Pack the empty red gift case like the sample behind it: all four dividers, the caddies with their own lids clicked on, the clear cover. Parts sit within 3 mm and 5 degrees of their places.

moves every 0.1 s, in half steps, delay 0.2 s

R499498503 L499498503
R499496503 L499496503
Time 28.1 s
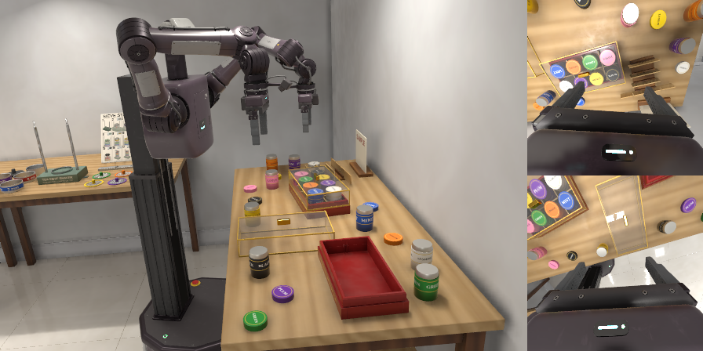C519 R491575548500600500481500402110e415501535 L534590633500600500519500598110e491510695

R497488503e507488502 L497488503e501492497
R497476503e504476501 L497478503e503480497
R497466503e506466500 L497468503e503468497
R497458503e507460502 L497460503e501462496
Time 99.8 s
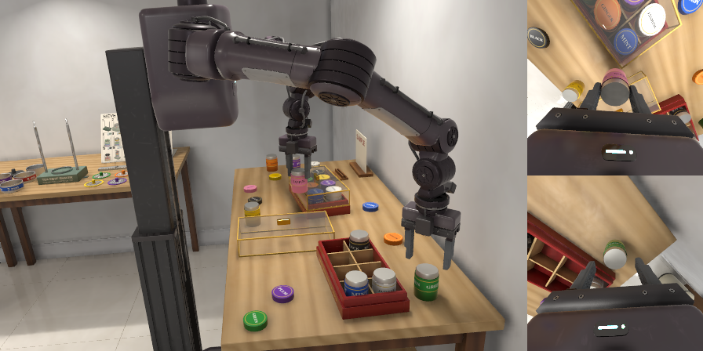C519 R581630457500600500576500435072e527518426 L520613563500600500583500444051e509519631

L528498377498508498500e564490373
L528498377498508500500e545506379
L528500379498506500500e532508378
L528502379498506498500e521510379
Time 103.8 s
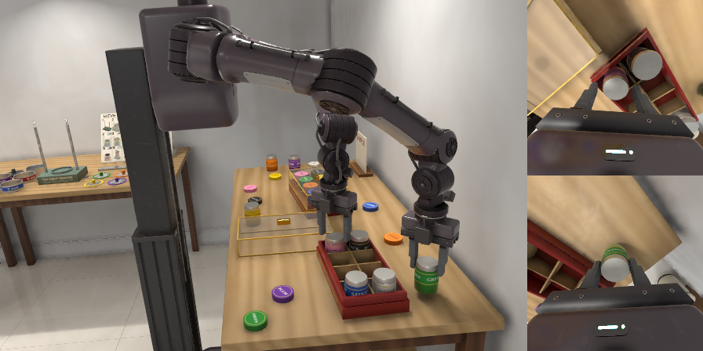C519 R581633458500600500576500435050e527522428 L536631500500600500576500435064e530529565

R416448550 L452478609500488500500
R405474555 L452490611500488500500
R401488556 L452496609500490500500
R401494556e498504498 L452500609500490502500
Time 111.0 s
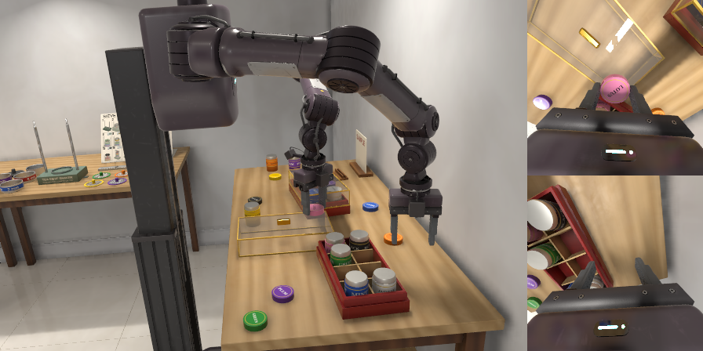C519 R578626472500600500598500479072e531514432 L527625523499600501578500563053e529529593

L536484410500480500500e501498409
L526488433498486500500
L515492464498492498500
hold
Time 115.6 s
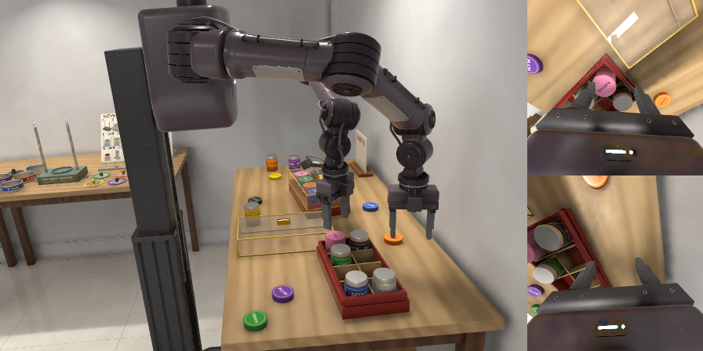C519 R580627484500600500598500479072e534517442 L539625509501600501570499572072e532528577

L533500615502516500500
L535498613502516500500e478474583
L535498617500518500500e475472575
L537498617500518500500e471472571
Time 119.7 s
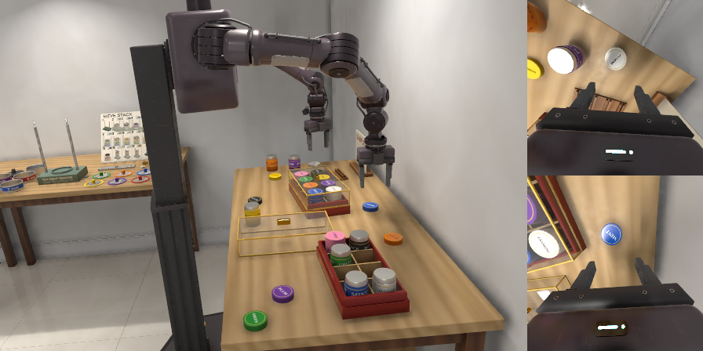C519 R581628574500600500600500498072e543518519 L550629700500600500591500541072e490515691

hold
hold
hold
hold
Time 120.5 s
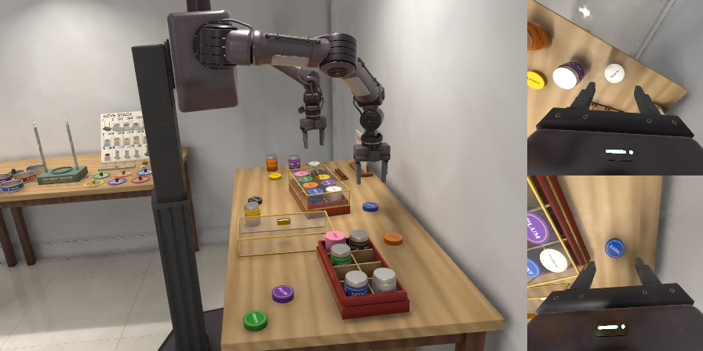C519 R580628581500600500600500500072e543518528 L547629706500600500591500542072e486515698

hold
hold
R498512498 L498506498500520500500
R498526498500502500500 L498514498500542500500e511518489
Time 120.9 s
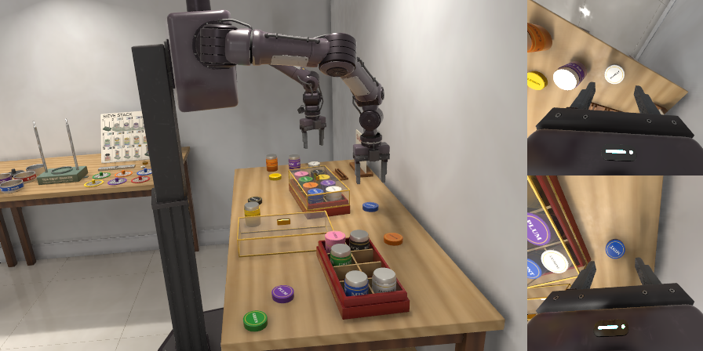C519 R580628581500600500600500500072e543518528 L547629706500600500591500542072e486515699

R496532498 L496520498500556500500
R498530498500502500500 L496524498500566500500
R498532496 L498524496500568500500e516522484
R498534496 L498524496500568498500e510528487
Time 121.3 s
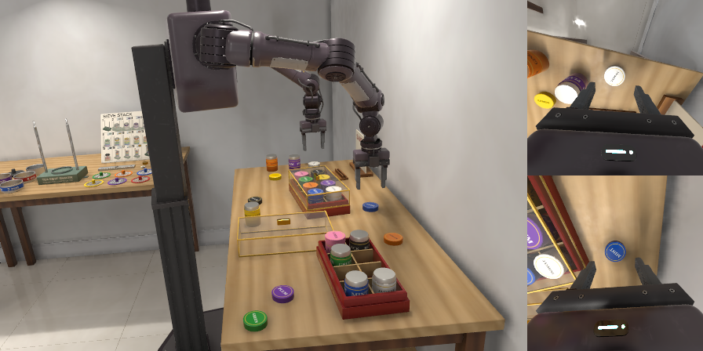C519 R580633581500600500600500499072e543522530 L547633706500600500600500510072e487517698

R496534496500502500500 L496524496500570498500e514520485
R498532498 L496524498502570500500e514520481
R496532498 L496524496502568500500e516524482
R498528496500502500500 L496524496500568500500e514524481
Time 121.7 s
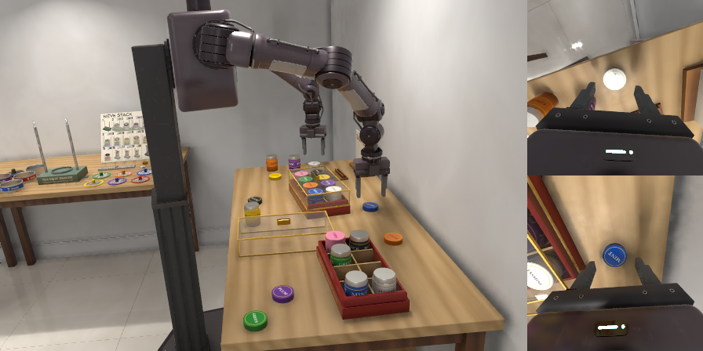C519 R580641581500600500600500497072e541527533 L547639706500600500591500458072e488521696

R498526496 L498524496500568500500e514524479
R496524498 L498526498500562500500e515528477
R496522498 L498532498500542500500e513534473
R498518498500500498460 L498536496500522498460
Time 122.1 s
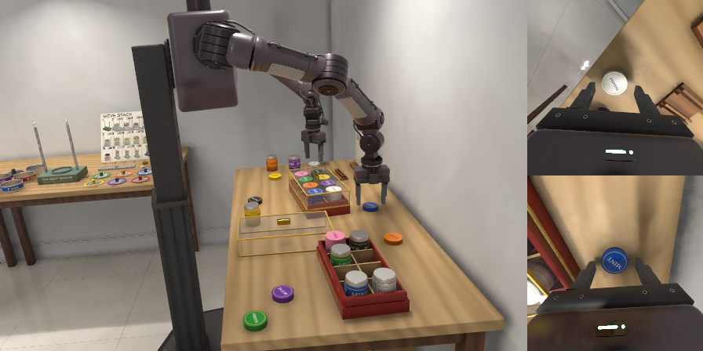C519 R580648581499600500600501496072e540532537 L547645706500600500558500419072e490525693

R496510496500500498460 L496524496500508498460
R498500496502500500460 L496506498500502500460
L498496498
R496498498500500500500 L496496498502500500460
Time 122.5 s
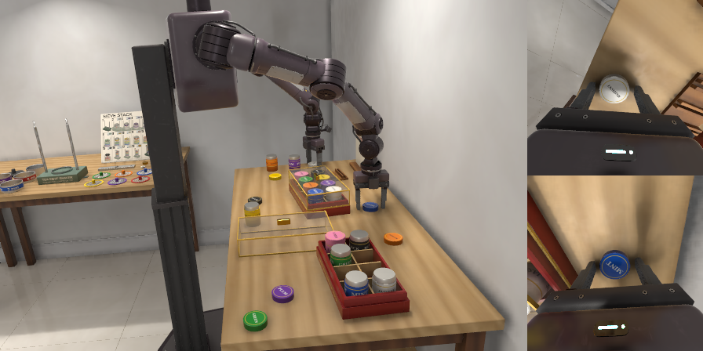C519 R580652581500600500600500496072e538535539 L547652706500600500545500411066e492531690

R496498498500500500460 L498496498502498500490
R496498498500500500490 L498496498500498500490
R496498498500500500490 L498496498500500500490
R496492498500498500490 L496492496
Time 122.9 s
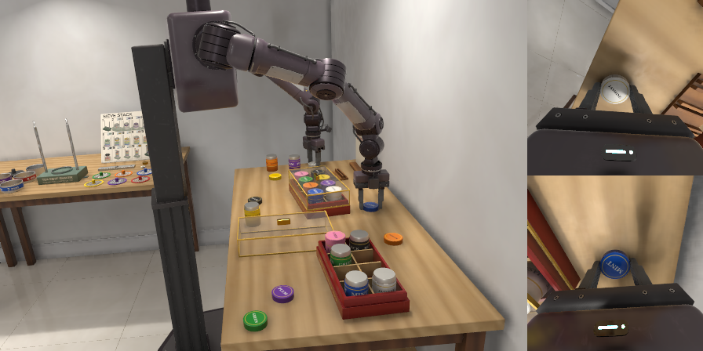C519 R580651581500600500600500496053e538535539 L547651706500600500545500411053e492531689

R497466494500490500500 L500470482500496500500
R497440490500478500500 L506448464500488500500
R498444486500456500500 L513446433500478500500
R494462481500438500500 L521454402500468500500
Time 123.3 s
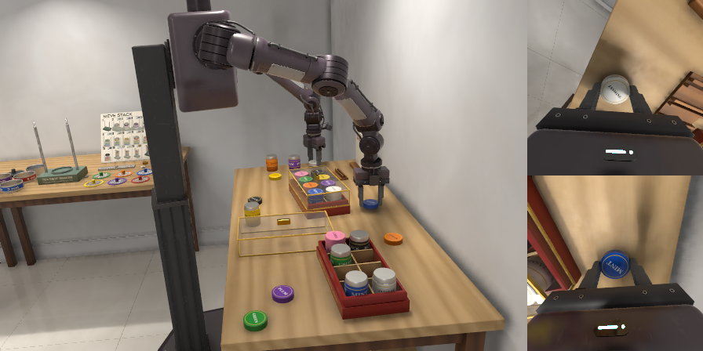C519 R580647580500600500600500502053e539532537 L548647703500600500547500412053e491529691

R494470479500430500500 L527464388500464500500
R496472479500428500500 L529468386500464500500
R498472482500428500500e504478486 L529472386500462500500
R496472481500428500500e502484482 L527472386500462500500
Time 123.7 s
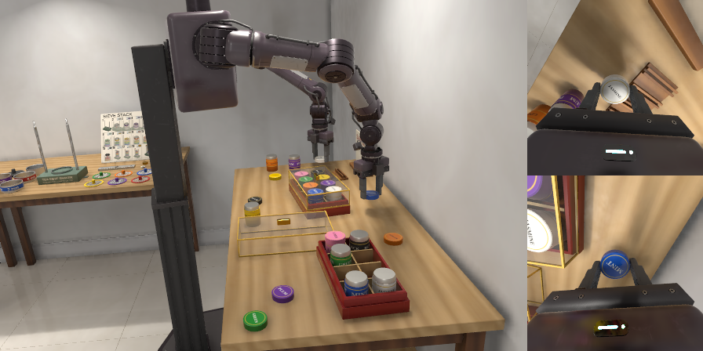C519 R580638577500600500588500547053e543522531 L553638683501600500567500426053e492524692

R494472481500428500500e502484482 L527472384500464500500
R494472481500430500500e502482484 L527472386500464500500
R496472481500430500500e500480484 L527470388500462500500
R496472481500428500500e502482486 L527470388500462500500
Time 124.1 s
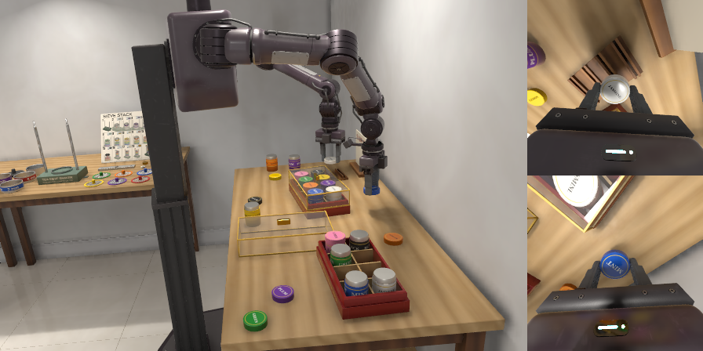C519 R579632573500600500550500586053e543517526 L560632658500600500585500447053e499525684

R494472481500428502500e500484486 L527472388498462500500
R496472481500428500500e500482486 L527474388500462500500
R496472483502428500500e500484484 L529472388500464500500
R496472483500430500500e500486486 L526472390500464500500
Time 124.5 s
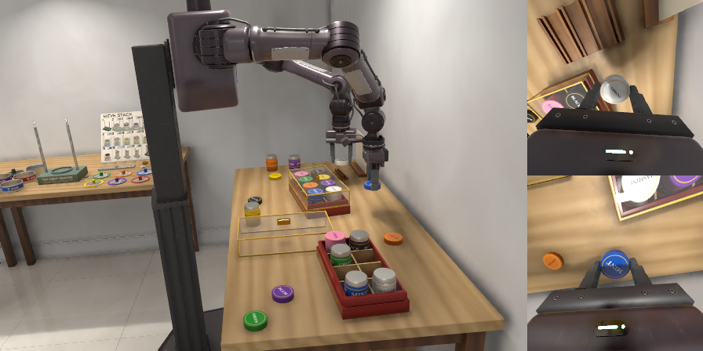C519 R579626569500600500498500600053e544512521 L567626633500600500597500474053e507527670

R496476485500440500500e499488490 L522476410500470500500
R495482489500454500500e501490494 L514480433500478498500
R496488496500474500500e502498498 L506488464498486498500
hold
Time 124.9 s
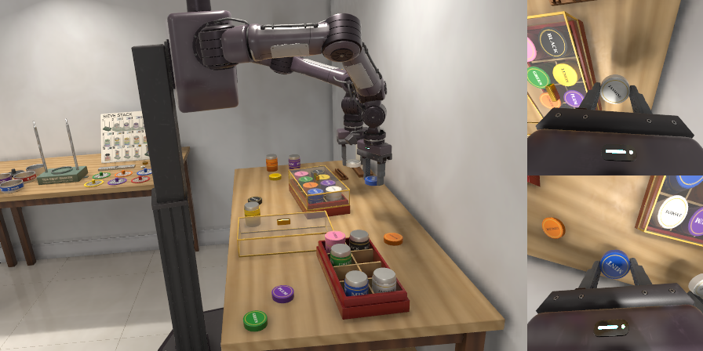C519 R578621565500600500451500587053e543508516 L573621611500600501600500498053e514527651

L495498506500500500500
L495498506
hold
L496498500
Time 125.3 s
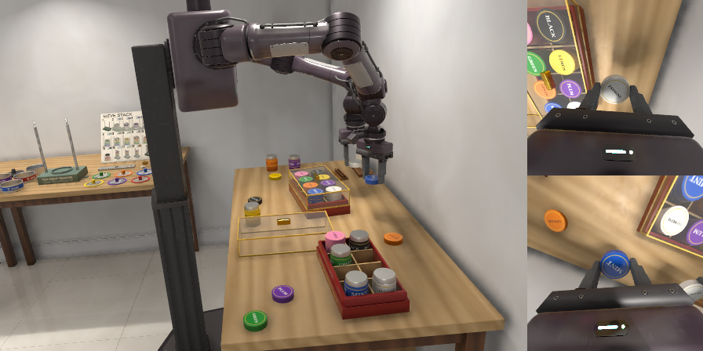C519 R578620565500600500445500583053e543507515 L573620608500600500600500503053e515527647

R496498500
R494498501
hold
R498496502
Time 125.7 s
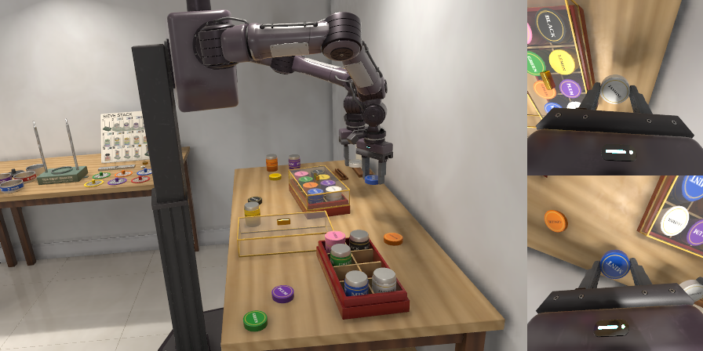C519 R578621565500600500445500584053e543507515 L573620608500600500600500502053e515527646

hold
hold
B500498498
B500494489
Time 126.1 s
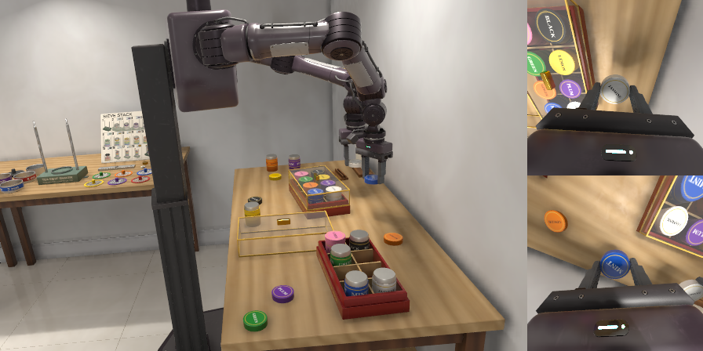C519 R578620565500600500445500584053e543507515 L573620608500600500600500502053e515527646

B500487477
B500480465
B500473455
B500468446
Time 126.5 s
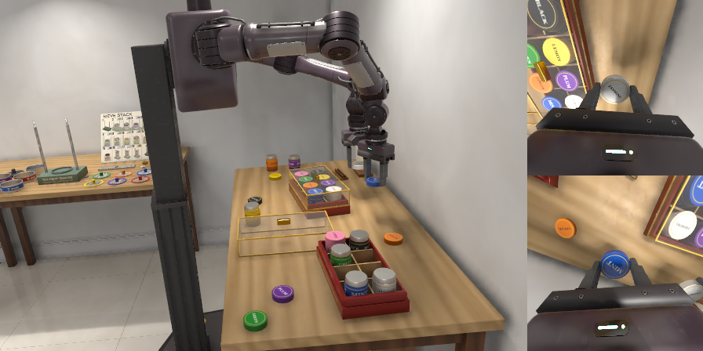C519 R578620556500600500449500586053e541507509 L575620599500600500600500498053e518527641

B500463438
B500460432
B499458428
B498456425
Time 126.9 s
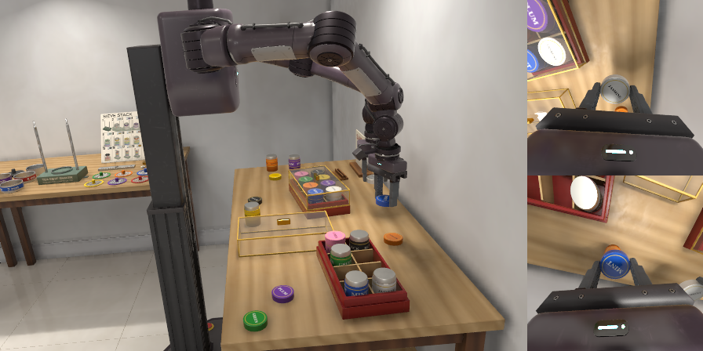C519 R575620516500600500465500594053e531507480 L580621559500600500598500480053e529527614

B498456424
B499457425
B499458428
B499461433
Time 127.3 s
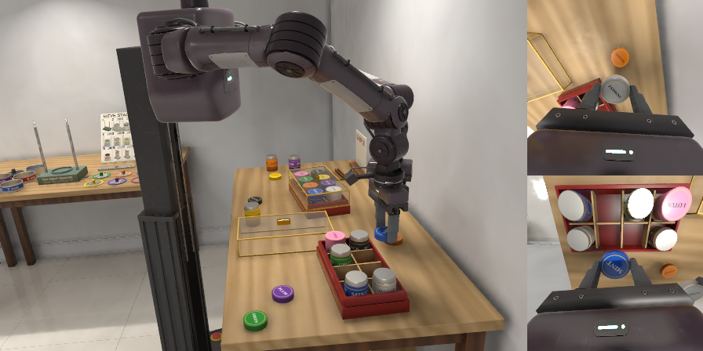C519 R560620467500600500487499599053e509507442 L575620508500600500591500458053e538527574

B499465440
B500470449
B500475458
B500482468
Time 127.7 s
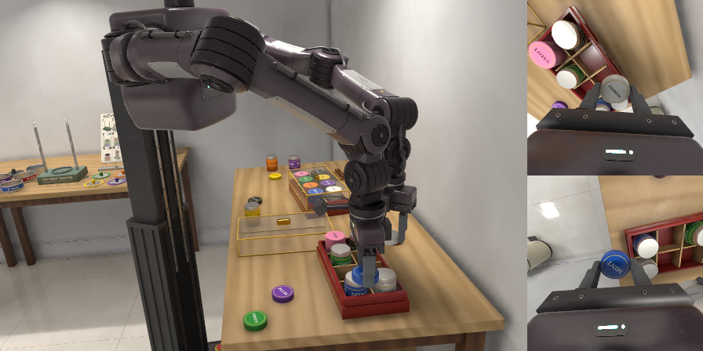C519 R538620429500600501507499600053e483507413 L561620466500600501581500441053e538527536

B500489479
B501495492
hold
hold
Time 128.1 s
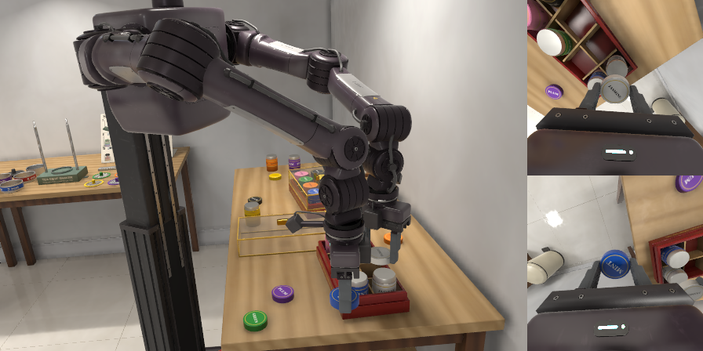C519 R526620414500600501516499599053e467507402 L552620449501600500575500434053e535527518

hold
hold
hold
hold
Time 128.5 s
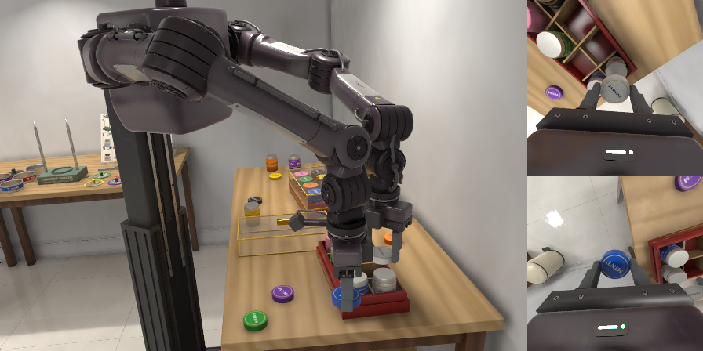C519 R527620415500600500516500599053e467507401 L553621450500600500576500435053e535527517

hold
hold
hold
L507518513
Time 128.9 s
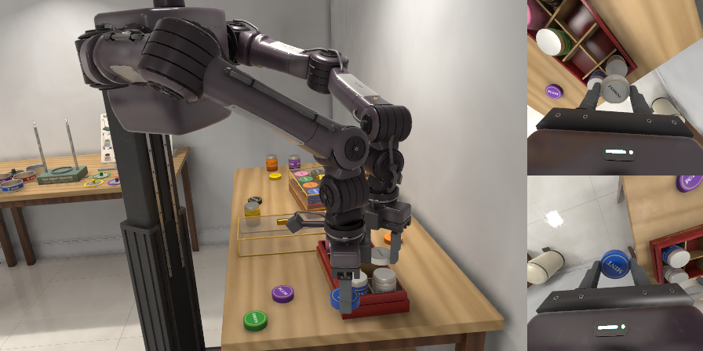C519 R527620414500600500516500599053e467507401 L552620449500600500575500434053e535527517

L514540519498498501500
L514550519
L509548516
L501540509
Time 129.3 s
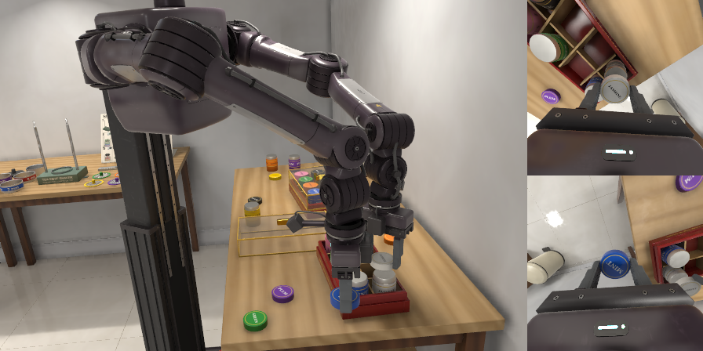C519 R527620414500600500516500599053e467507401 L555626452500600500576500435053e534529517

L499530506
L498516504
L498508504
L496512505
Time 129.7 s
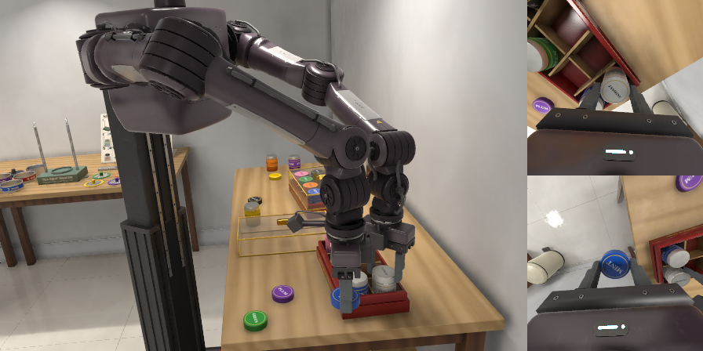C519 R527620414500600500516500599053e467507401 L556635453500600500576500435053e531534516

L496518505
L496520505
L496520505500500500510
hold
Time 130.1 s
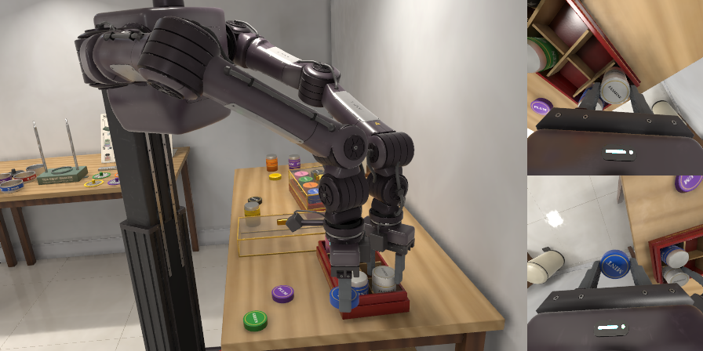C519 R527620415500600500516500599053e467507401 L556636452500600499576499435053e530534514

hold
hold
L498494504
L497458507500500500500
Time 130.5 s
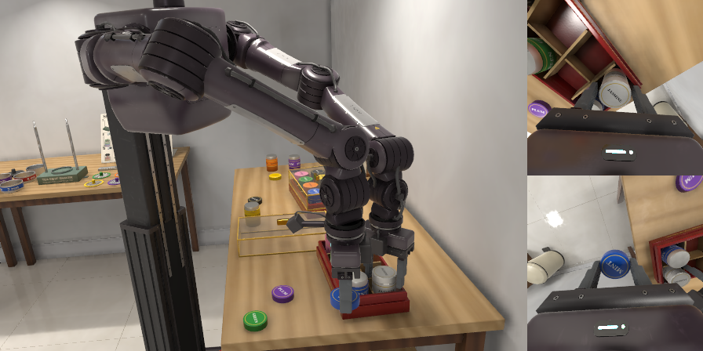C519 R527621414500600500516500599053e467507401 L556638453500600500576500435063e529536514

L496432508
L497448510e518486514
Le497512502
L498498504e486526498
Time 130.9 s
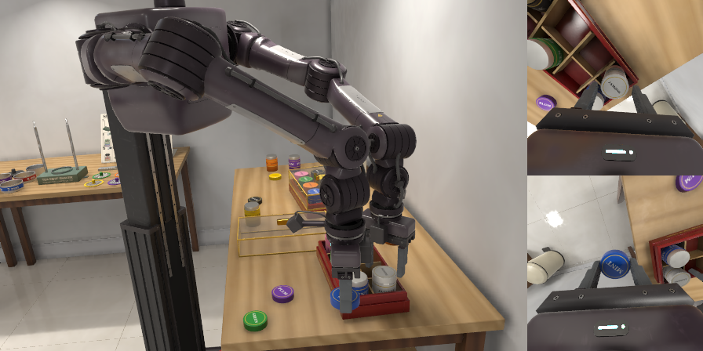C519 R527620414500600500516500599053e467507401 L556629453500600500576500435063e533532517

Le485526496
Le486524498
Le486522498
Le486520498
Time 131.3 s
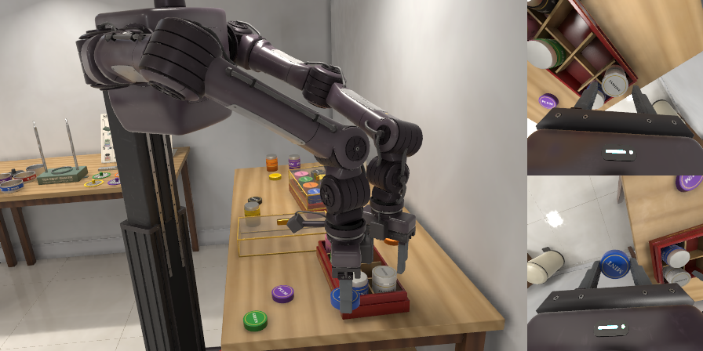C519 R527620414500600500516500599053e467507401 L556629453500600500576500435063e533536520

Le486520498
Le486520498
L496498505500500500509e486520501
R503498515500490500500 L501492532e502524530
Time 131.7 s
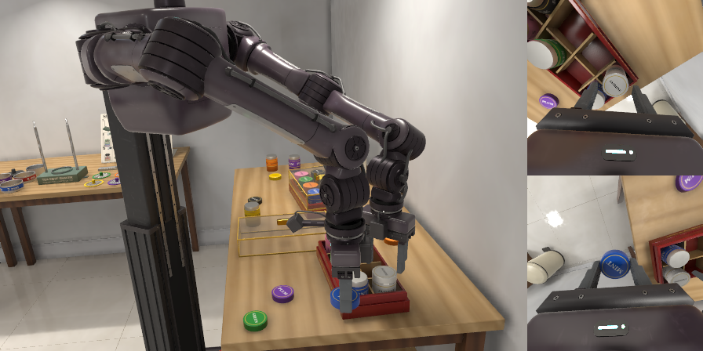C519 R527620414500600500516500599053e467507401 L556629453500600500576500435063e531542521

R507498530500478500500 L504484566e522524568
R512498543497468500500 L509480587499498498500e542502585
R519498560497456500500 L508486606e552482598
R521498574500444500500 L507494619e548472611
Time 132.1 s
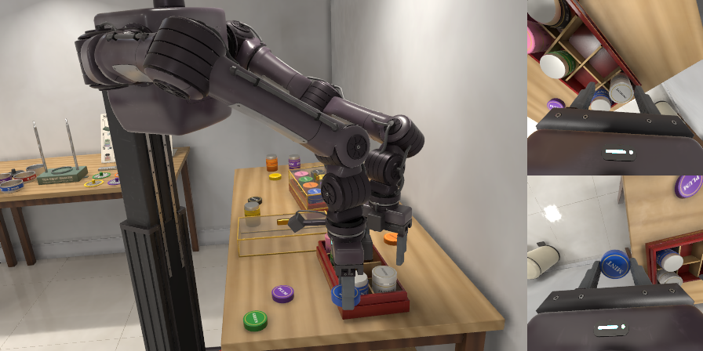C519 R528620418500600500505500600053e469506402 L557626462500600500576500435072e532548529

R522498578500438500500e541506542 L506500624e541462614
R522498578500436500500e539512543 L508498623e533450610
R522500578500438500500 L506500624e519456608
R522500575500440500500 L506500624e500470606
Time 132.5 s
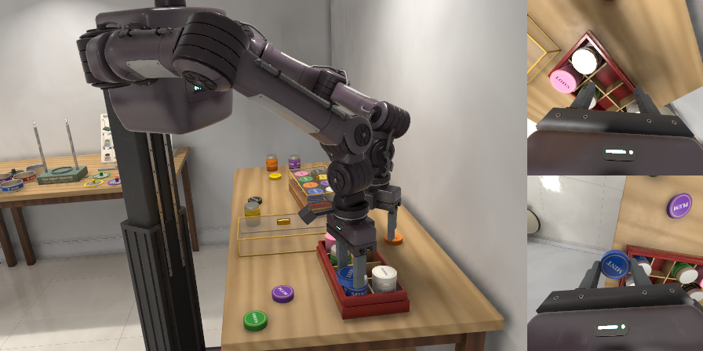C519 R533620434500600499462500593053e477505410 L559626487501600499576499435072e542542554

R519498563500450500500 L506500624
R513498545502464499500 L507498621
R504498522502480499500 L507498619
R499498506 L507498619
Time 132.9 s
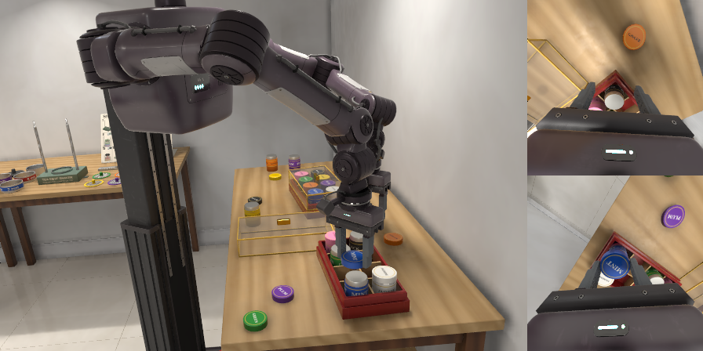C519 R538620449500600499428500569053e485505420 L561626515500600499576499435072e543535580

L507500619501502502500
L507498619
L504498621500500500500
L499500622
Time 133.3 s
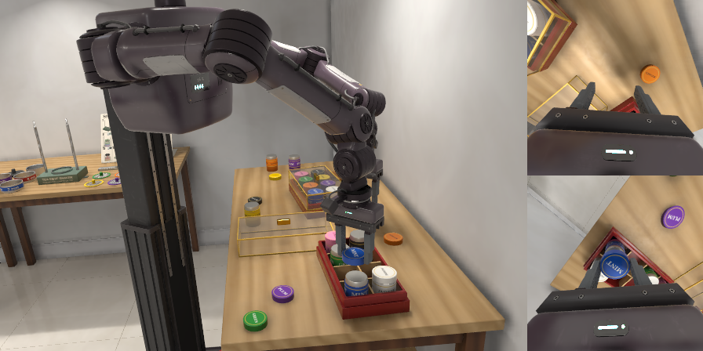C519 R539620451500600500424500565053e486505422 L563626541500600500576500435072e535528601

L495500622
L490498619
L485498619
L480498618
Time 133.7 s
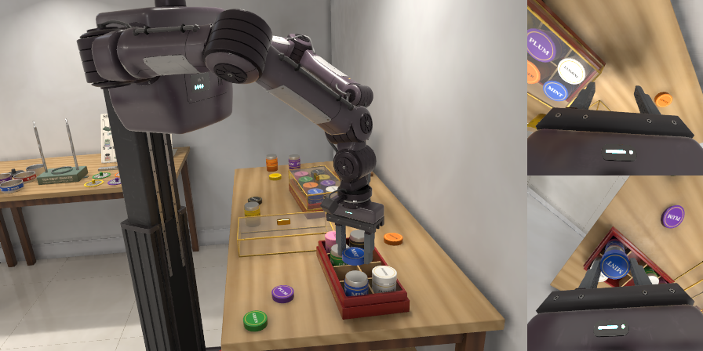C519 R539620451500600500424500565053e486505422 L563626568500600500576500435072e524518616

L475498619
L471498617
L466500616
L463498616e460466517
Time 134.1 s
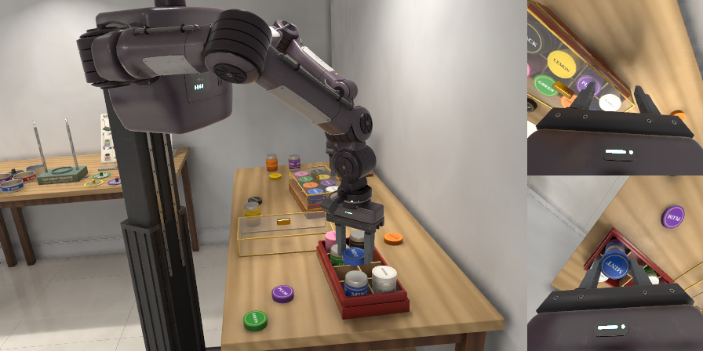C519 R539620451500600500424500565053e486505422 L559626595500600500576500435072e513507625

L460498615e465474513
L459498614
L459498614
L458500612
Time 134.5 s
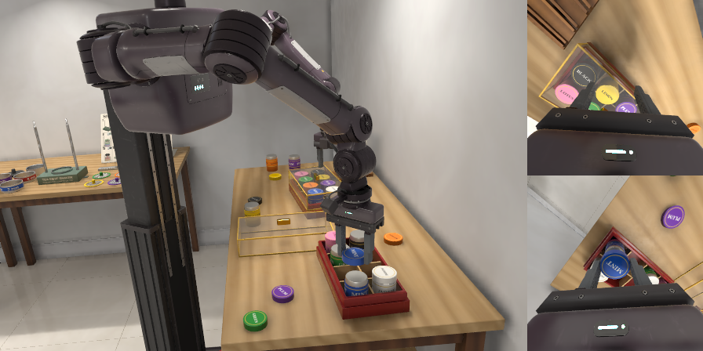C519 R539620451500600500424500565053e486505422 L551626621500600499576500435072e504499628

L459498614
L459498614
L459498614
L459498614
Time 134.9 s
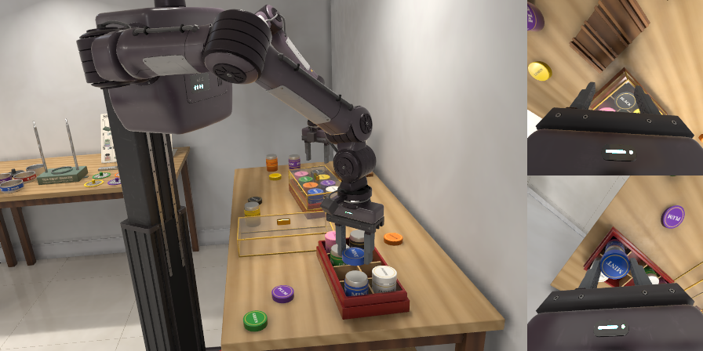C519 R539620451500600500424500565053e486505422 L542626646500600499576500435072e501495629

L459498614
L462500607
L473498569
L488498528
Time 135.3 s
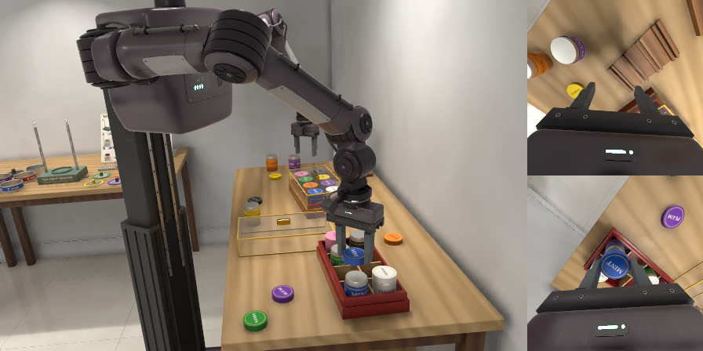C519 R539620451500600500424500565053e486505422 L534626672500600499576500435072e502497629

R498500497 L493498510
L493498507
L494498509
L495500511
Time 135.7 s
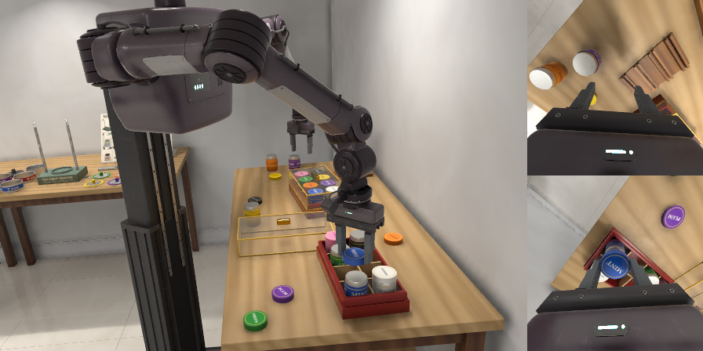C519 R539621451500600500424500565053e486505422 L531626679500600499576500435072e504501629

L494500509
L494498509
L493498510
L493498510
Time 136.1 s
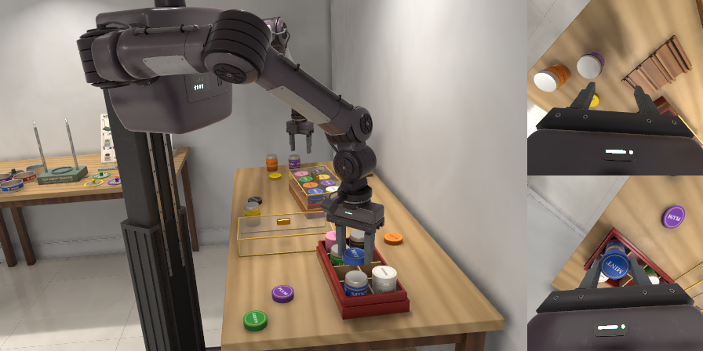C519 R539621451500600500424500565053e486506422 L531627682500600500576500435072e505503628

L494498509
L494498509
L493498510
L493498510
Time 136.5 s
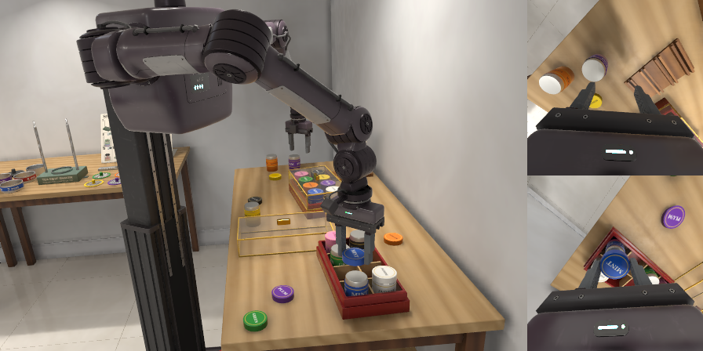C519 R539621451500600500424500565053e486505422 L530627684500600500576500435072e505504628

L494498509
L497496510
L506490523506500498500e520524490
L514488529509502496500e527536486
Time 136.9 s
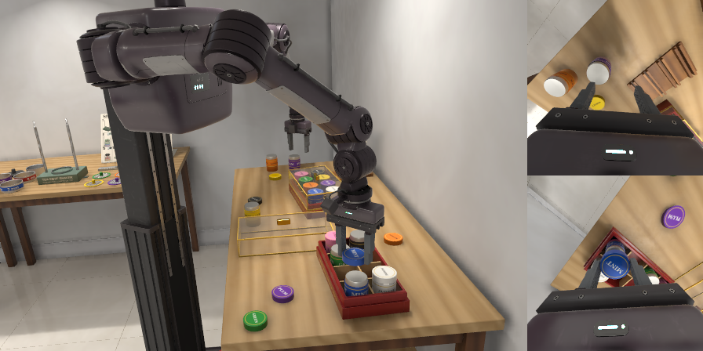C519 R539621451500600500424500565053e486506422 L529627687500600500576500435072e506507628

L505494516503502498500e519550486
L483506493494500502500e503554490
L478510486492498503500e489554498
L481512494e478556504
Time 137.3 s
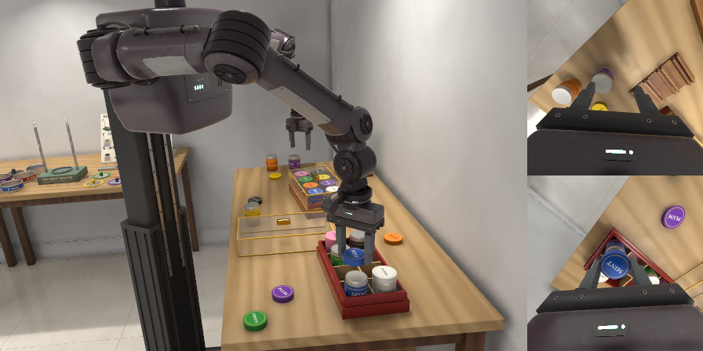C519 R539621451500600500424500565053e486506422 L531626692501600503575501434072e511514625

L478512504e464556509
L486508508497500500500e458542506
L488506511e455538506
L487500517503500500500e461536504
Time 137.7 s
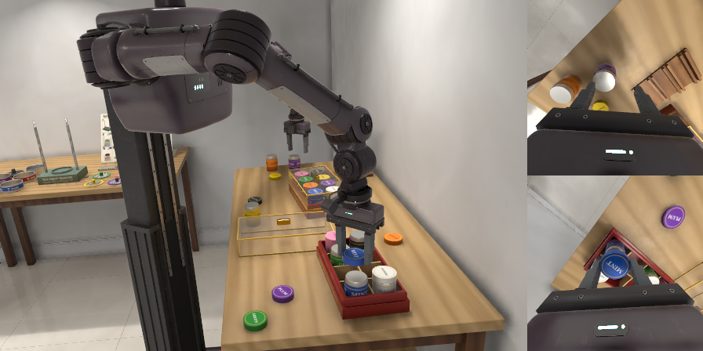C519 R539621451500600500424500565053e486506422 L528629692500600499576500435072e506524626

L489502515
L492504513
L493502507
hold
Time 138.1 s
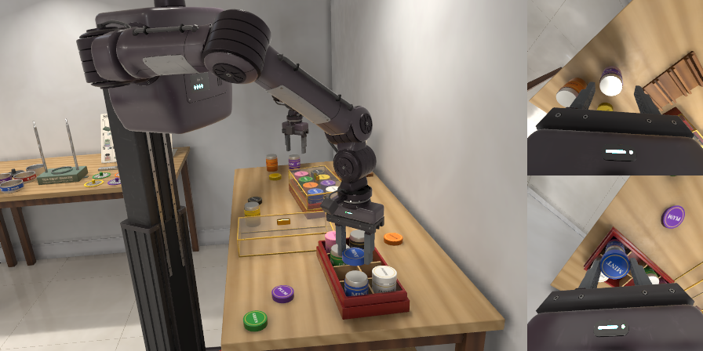C519 R539620451500600500424500565053e486505422 L526631695499600500576500435072e498531627

hold
hold
hold
L496496495
R496498498
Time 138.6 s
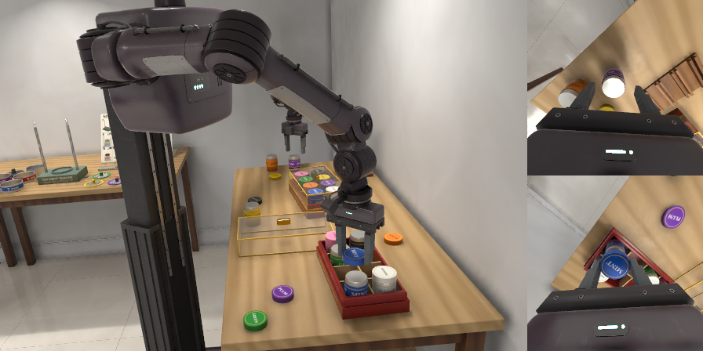C519 R539621451500600500424500565053e486506422 L526631696499600500576500435072e497533627

L498496494
R498498497
hold
L496496495499498498500
